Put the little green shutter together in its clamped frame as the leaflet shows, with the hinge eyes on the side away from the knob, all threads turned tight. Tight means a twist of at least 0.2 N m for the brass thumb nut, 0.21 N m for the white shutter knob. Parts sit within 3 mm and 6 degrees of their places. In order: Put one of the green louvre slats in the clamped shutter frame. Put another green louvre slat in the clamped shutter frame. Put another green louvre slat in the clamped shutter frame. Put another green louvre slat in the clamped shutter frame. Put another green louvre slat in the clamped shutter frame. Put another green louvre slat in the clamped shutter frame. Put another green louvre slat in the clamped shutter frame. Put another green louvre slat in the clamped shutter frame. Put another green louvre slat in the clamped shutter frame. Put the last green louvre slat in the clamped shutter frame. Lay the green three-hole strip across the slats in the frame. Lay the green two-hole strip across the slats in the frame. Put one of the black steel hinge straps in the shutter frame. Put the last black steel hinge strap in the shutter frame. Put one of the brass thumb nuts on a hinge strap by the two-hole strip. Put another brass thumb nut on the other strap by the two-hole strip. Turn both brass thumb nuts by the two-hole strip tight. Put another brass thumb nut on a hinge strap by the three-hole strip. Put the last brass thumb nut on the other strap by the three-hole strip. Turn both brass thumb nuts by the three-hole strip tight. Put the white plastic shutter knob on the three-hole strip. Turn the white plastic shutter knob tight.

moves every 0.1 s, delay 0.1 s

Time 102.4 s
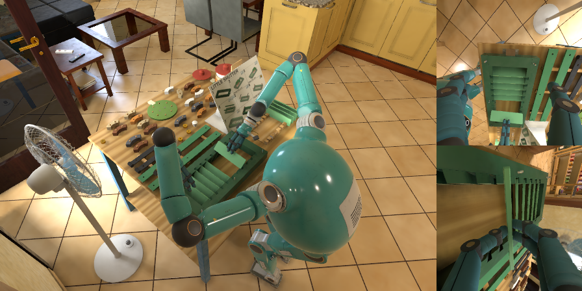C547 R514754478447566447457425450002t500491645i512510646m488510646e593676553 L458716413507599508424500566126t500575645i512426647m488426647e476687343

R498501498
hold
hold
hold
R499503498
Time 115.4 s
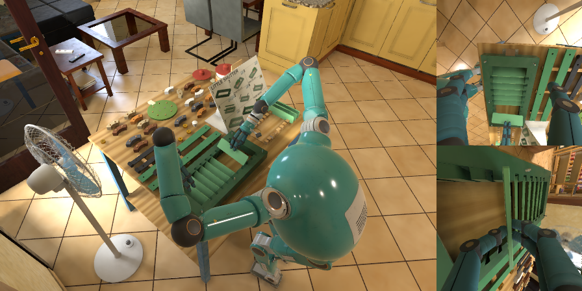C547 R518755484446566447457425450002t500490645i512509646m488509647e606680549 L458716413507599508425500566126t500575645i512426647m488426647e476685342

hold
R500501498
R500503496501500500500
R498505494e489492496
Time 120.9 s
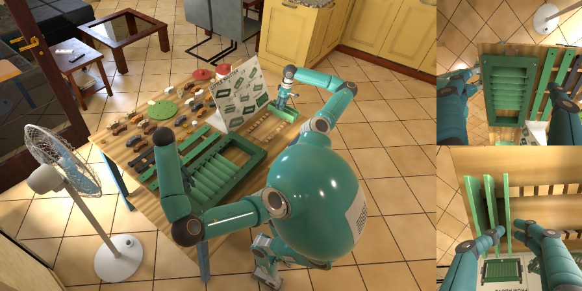C547 R590757564500600499435499424014t500484645i512515647m488515647e659707537 L458716413507599508425500566126t500575645i512426647m488426647e476685342

hold
hold
hold
R499503500
R500507500
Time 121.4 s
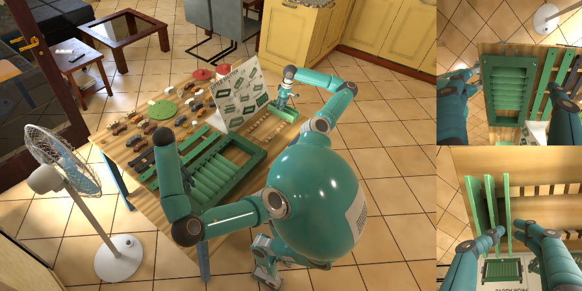C547 R590757564500600500435500424014t500484645i512515647m488515647e659708537 L458716413507599508425500566126t500575645i512426647m488426647e476685342

R500512501
R500514501
R500512500
R500508500t500504500i500495500m500495500
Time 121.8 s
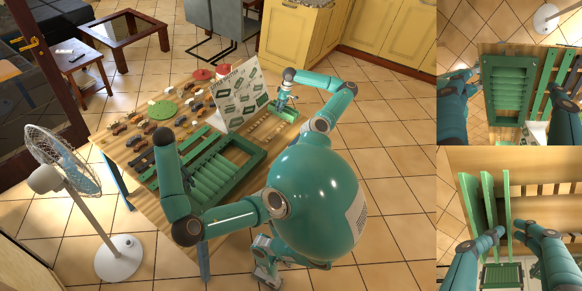C547 R590761565500600500435500424014t500484645i512515647m488515647e659707537 L458716413507599508425500566126t500575645i512426647m488426647e476685342

R500504500t500505500i500494500m500494500
Ri500494500m500494500
Rt500505500i500494499m500494499
Rt500504498i500496498m500496498
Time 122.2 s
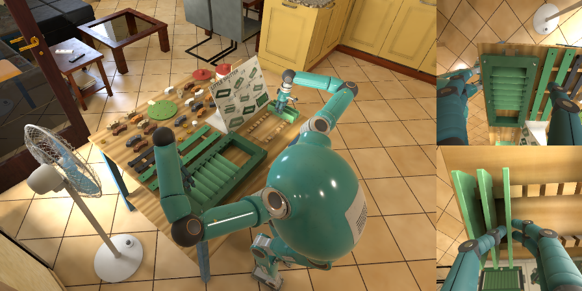C547 R590764565500600500435500424006t500488646i512511647m488511647e659707536 L458716413507599508425500566126t500575645i512426647m488426647e476685342

Rt500515493i500489495m500489495
Rt500523487i500482491m500482491
Rt500526484i500480489m500479489
Rt500525485i500479489
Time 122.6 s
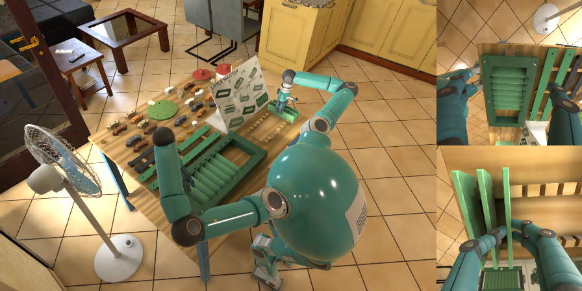C547 R590764565500600500435500424003t500490645i512509647m488509647e659707536 L458716413507599508425500566126t500575645i512426647m488426647e476685342

R500499500
R500493500t500524486
R500485500
R497473497e497501503
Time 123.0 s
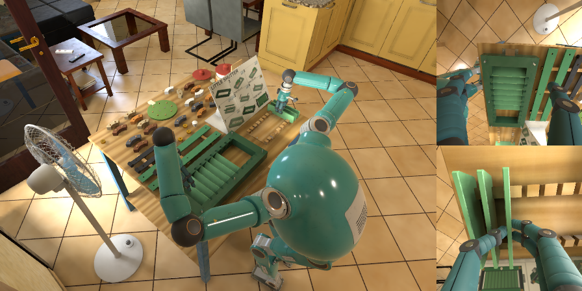C547 R590763565500600500435500424002t500490644i512509646m488509646e659707536 L458716413507599508425500566126t500575645i512426647m488426647e476685342

R493464492499500500500e493495505
R485468482497500503500e492491505
R477479472494500505500
R470490464491500508500
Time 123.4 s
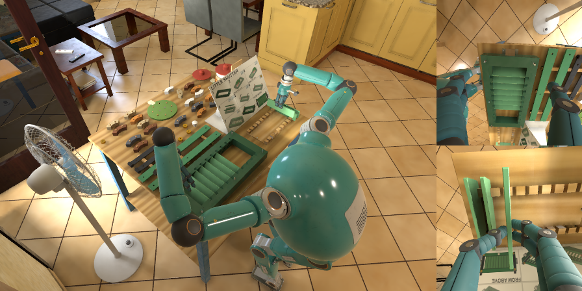C547 R587750561498600498434497425002t500490644i512509646m488509646e657705538 L458716413507599508425500566126t500575645i512426647m488426647e476685342

R466499460489500510500
R464502459488500511500
R464502459488501511500
R464503458488501512500e492501506
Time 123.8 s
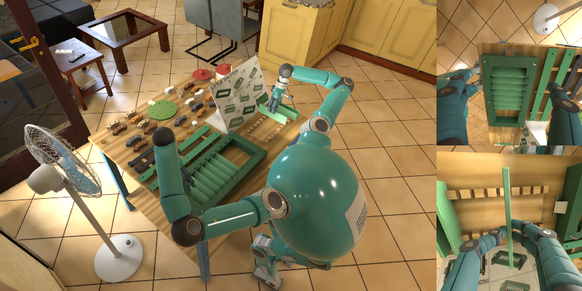C547 R572747544484597484436478426002t500490644i512509646m488509646e654703540 L458716413507599508425500566126t500575645i512426647m488426647e476685342

R465503458488500512500
R464502459488500512500
R464503459488501512500
R464503459488501512500
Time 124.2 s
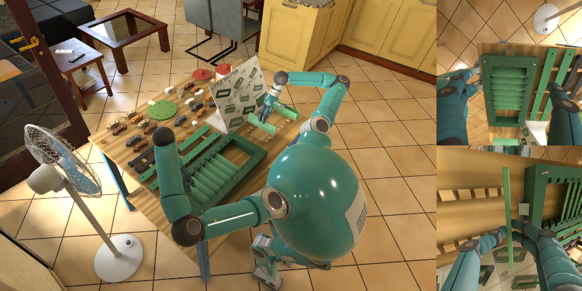C547 R556748525469589468441455433002t500490644i512509646m488509646e649701543 L458716413507599508425500566126t500575645i512426647m488426647e476685342

R464503459488500512500
R464504458488500512500
R465504459489501511500
R467506462491501509500
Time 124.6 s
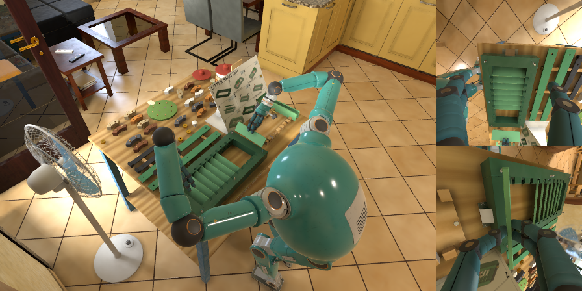C547 R540749507454576454450435442002t500490644i512509646m488509646e640697547 L458716413507599508425500566126t500575645i512426647m488426647e476685342

R471509467493500508500
R479510476496500505500
R487509485e478493504
R494505493
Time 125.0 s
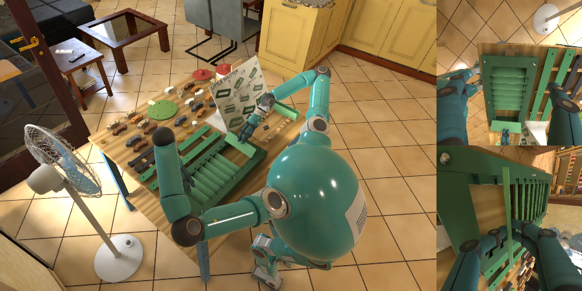C547 R528752493447566447457425450002t500490644i512509646m488509646e625694552 L458716413507599508425500566126t500575645i512426647m488426647e476685342

hold
hold
hold
R500501500
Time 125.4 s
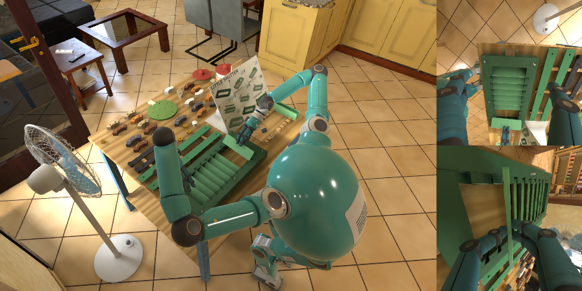C547 R526754491446566447457425450002t500490644i512509646m488509646e622693552 L458716413507599508425500566126t500575645i512426647m488426647e476685342

hold
hold
hold
R498503499500501500500
R496506497
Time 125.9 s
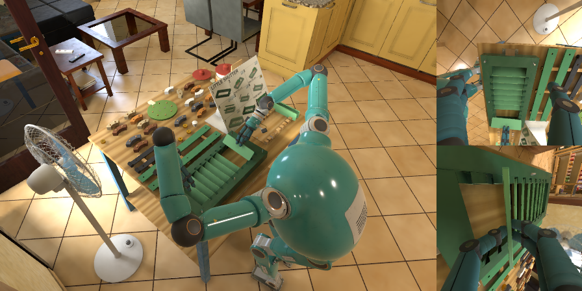C547 R526754491446566447457425450002t500490644i512509646m488509646e622693552 L458716413507599508425500566126t500575645i512426647m488426647e476685342

R495507495
R496507495
R498505495
R499504495501500501500
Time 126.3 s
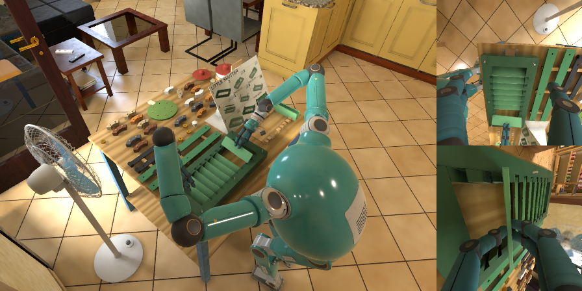C547 R524757489446566448457425450002t500490644i512509646m488509646e618692553 L458716413507599508425500566126t500575645i512426647m488426647e476685342

R498505495
R497506495500500500500
R495507496499499498500
R493508496498497497500
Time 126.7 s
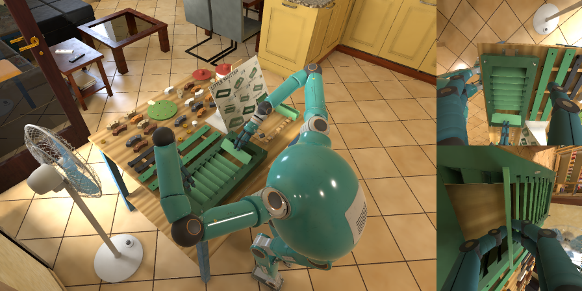C547 R523759487445566448457425450002t500490644i512509646m488509646e614692553 L458716413507599508425500566126t500575645i512426647m488426647e476685342

R491510494498497498500
R490513492499498499500
R490513491499499499500e474496498
R492512491e475494496
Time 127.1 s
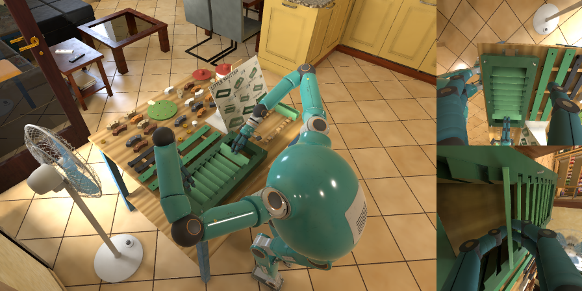C547 R520763484449566445457425450002t500490644i512509646m488509646e606693554 L458716413507599508425500566126t500575645i512426647m488426647e476685342

R494510493e481495497
R496507495e486496497
hold
hold
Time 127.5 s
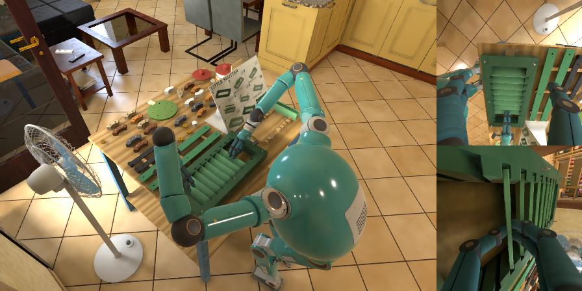C547 R517768481450566444456425450002t500490644i512509646m488509646e597690552 L458716413507599508425500566126t500575645i512426647m488426647e476685342

R500500500
hold
hold
Rt500518491i500484493m500483493
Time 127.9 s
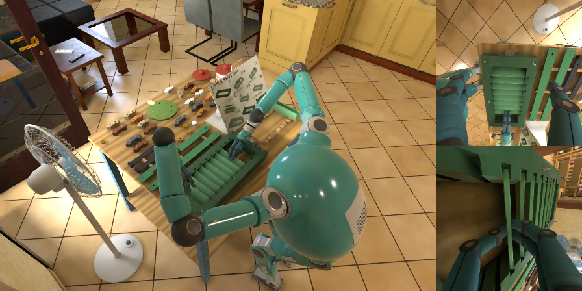C547 R517768481450566444456425450002t500490644i512509646m488509646e597690552 L458716413507599508425500566126t500575645i512426647m488426647e476685342

Rt500506497i500494498m500494498
Rt500499500i500501500m500501500
R500500501t500498500i500502500m500502500
R503496504t500497500i500503500m500503500
R507490508i500503500m500503500
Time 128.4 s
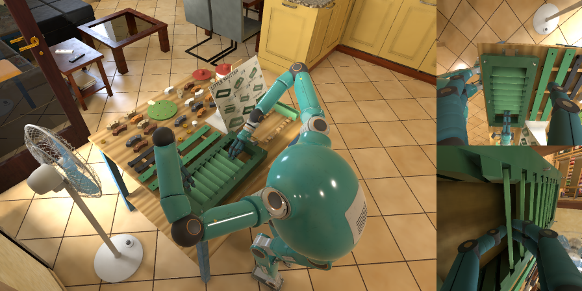C547 R517768481450566444456425450007t500488645i512511647m488511647e597690552 L458716413507599508425500566126t500575645i512426647m488426647e476685342

R513481515
R519473521501500499500i500502500m500502500
R526475528504500497500
R530481534506499495500t500499501i500501500
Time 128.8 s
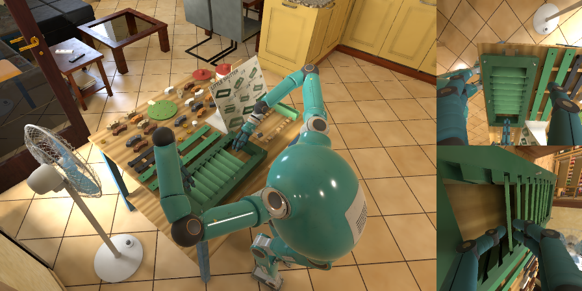C547 R524759489450568445455426449011t500486645i512514647m488514647e612693553 L458716413507599508425500566126t500575645i512426647m488426647e476685342

R534490538508499493500m500501500
R535496541509500491500i500501500
R536498542510500491500t500499500
R536498543511500490500
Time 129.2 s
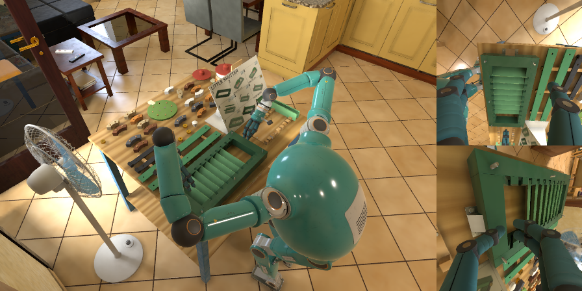C547 R539755506458578454448438441013t500485646i512515647m488515647e633696550 L458716413507599508425500566126t500575645i512426647m488426647e476685342

R536498543511500490500
R536498543511500490500e524510490
R536498543511500490500e520512491
R536498543511500490500
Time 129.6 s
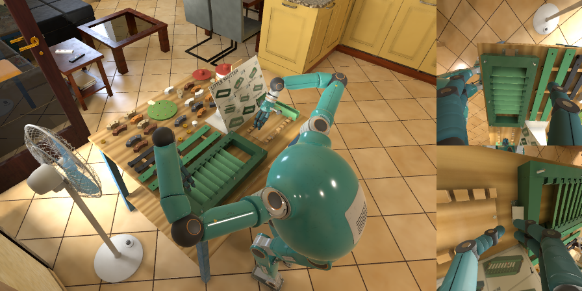C547 R555754524470589467441455433014t500484646i512515647m488515647e646700545 L458716413507599508425500566126t500575645i512426647m488426647e476685342

R536499543511500490500
R536499543511500490500
R536499543511500490500
R535498543511500490500
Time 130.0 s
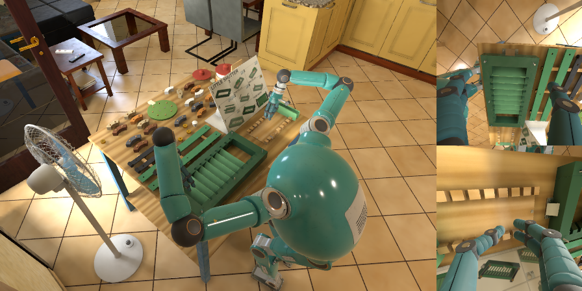C547 R571753543483597481437474427014t500484646i512515647m488515647e654703540 L458716413507599508425500566126t500575645i512426647m488426647e476685342

R535499543511500490500e509503494
R535500543511500491500e507505495
R533504540509500492500e508503494
R528508535507500494500e508502494
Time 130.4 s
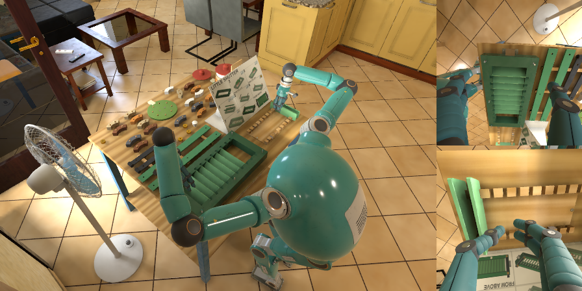C547 R587753561495600495435493424014t500484646i512515647m488515647e658705537 L458716413507599508425500566126t500575645i512426647m488426647e476685342

R520510525e505503496
R512509515
R506506508
hold
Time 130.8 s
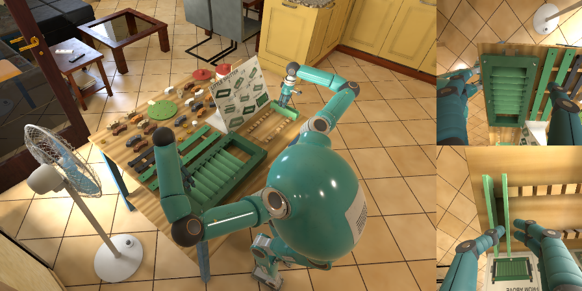C547 R595757570499600499435499424014t500484646i512515647m488515647e660706535 L458716413507599508425500566126t500575645i512426647m488426647e476685342

hold
hold
hold
R499503500
R499507500
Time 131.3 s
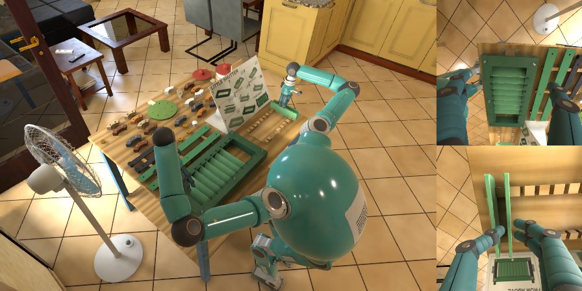C547 R595757571499600500435499424014t500484646i512515647m488515647e661706535 L458716413507599508425500566126t500575645i512426647m488426647e476685342

R500512500
R500514500501500500500
R500512500
R500508499t500504500i500495500m500495500
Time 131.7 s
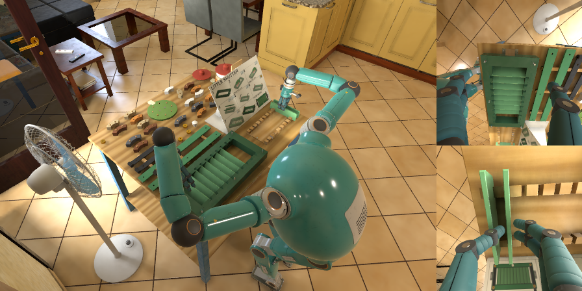C547 R595762571500600500435500424014t500484646i512515647m488515647e661706535 L458716413507599508425500566126t500575645i512426647m488426647e476685342

R500504500t500505500m500494500
Rt500505500i500494500m500494500
R500500500t500505500i500494500m500494500
Rt500501500i500497500m500499500
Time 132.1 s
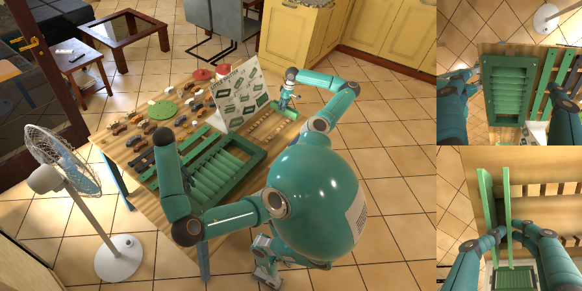C547 R595764571500600500435500424006t500488646i512511647m488510647e661706535 L458716413507599508425500566126t500575645i512426647m488426647e476685342

Rt500510495i500492496m500491496
Rt500520489i500485492m500484492
Rt500527483i500480488m500478488
Rt500526485i500480490
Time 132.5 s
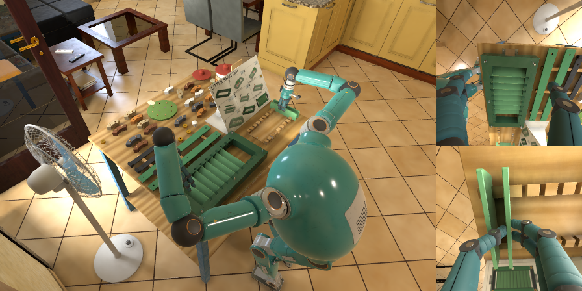C547 R595764570500600500435500424002t500489645i512509646m488509647e661706535 L458716413507599508425500566126t500575645i512426647m488426647e476685342

R500499500i500480490
R500493500
R500485499
R497473497
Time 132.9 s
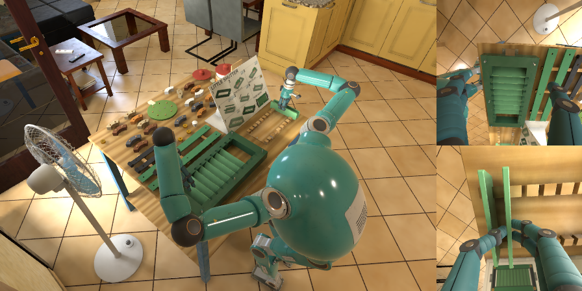C547 R595762570500600500435500424002t500490645i512509646m488509647e661706535 L458716413507599508425500566126t500575645i512426647m488426647e476685342

R493465492499500500500e495501505
R485469482497500502500
R477478473494500505500
R471490466491500508500
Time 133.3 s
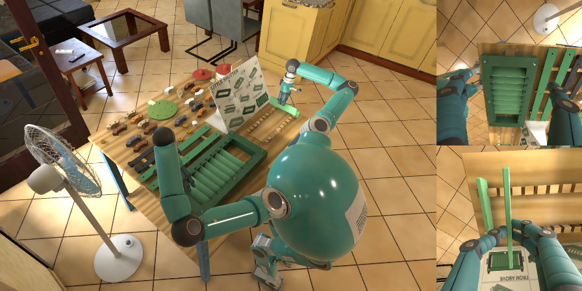C547 R590749565497600498435496424002t500490645i512509646m488509647e659706536 L458716413507599508425500566126t500575645i512426647m488426647e476685342

R467498462489501511500
R465502460488501511500
R465503459488500511500e495503505
R465503459488500512500
